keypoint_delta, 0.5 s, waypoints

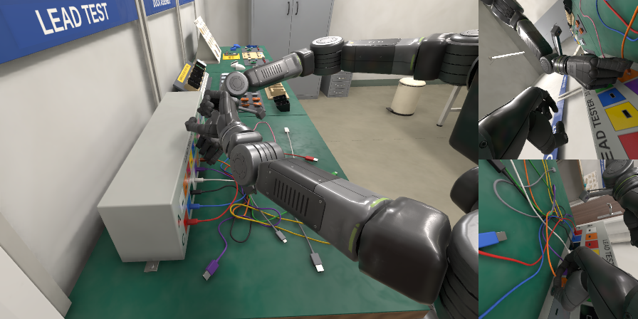R -98 401 580, -51 86 -3, 6 0 -100, 0, tips 19 39 106, 20 49 107, 7 45 63, -10 43 56, -22 42 51. L -107 224 511, -91 -2 42, -41 22 -88, 10, tips 18 -29 106, 17 -65 108, 6 -43 74, -10 -41 66, -22 -39 60. Base. Camera 431, -1 56 83, 100 2 0

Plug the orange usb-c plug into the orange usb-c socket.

R495496498498500500498500500t502519488i504484487m500500500r500500500l500500500 L500500500501500504497501496t500501500i500501500m500500500r500500500l500500500 B500500500
